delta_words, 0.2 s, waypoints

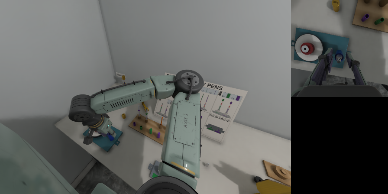R -189 472 269, 7 98 20, 95 0 -31, 39. Base. Camera 1345, 0 64 77, 100 0 0

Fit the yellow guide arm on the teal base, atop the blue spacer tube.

R up 34 tipaway 0 B500500500
